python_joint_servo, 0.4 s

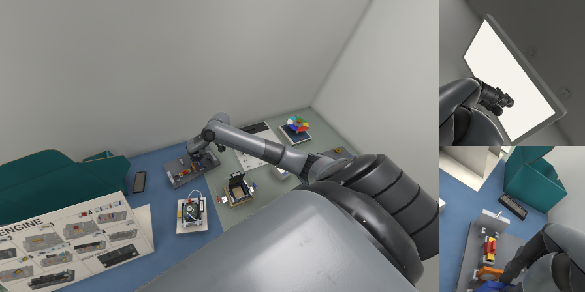R joints 12 40 -30 107 60 -63 -35, 502 -147 942, 0 -1 -100, 38 93 -1, 0, tips 17 36 124, 24 54 125, 6 45 63, -14 43 56. L joints 26 32 40 135 -141 19 -77, 369 298 1713, 26 -60 76, -39 -78 -48, 96, tips 17 13 122, 29 -106 123, 6 -107 125, -18 -107 121. Torso joints 830. Base. Head -30 54. Camera 114 -36 1575, 51 -29 -81, -50 -87 0
right.servo_j([0.215, 0.698, -0.524, 1.860, 1.054, -1.106, -0.603])
right.gripper.move(0.000)
right.move_thumb(0.017, 0.036, 0.124)
right.move_index(0.024, 0.054, 0.125)
right.move_middle(0.006, 0.045, 0.063)
right.move_ring(-0.014, 0.043, 0.056)
left.servo_j([0.459, 0.561, 0.704, 2.349, -2.454, 0.329, -1.336])
left.gripper.move(0.096)
left.move_thumb(0.017, 0.013, 0.122)
left.move_index(0.029, -0.106, 0.123)
left.move_middle(0.006, -0.107, 0.125)
left.move_ring(-0.018, -0.107, 0.121)
torso.move(0.830)
base.move(0.000, 0.000, 0.000)
head.move(-0.524, 0.944)

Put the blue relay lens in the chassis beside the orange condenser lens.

right.servo_j([0.201, 0.693, -0.515, 1.856, 1.058, -1.086, -0.604])
right.move_thumb(0.021, 0.048, 0.120)
right.move_index(0.023, 0.042, 0.120)
right.move_ring(-0.013, 0.043, 0.057)
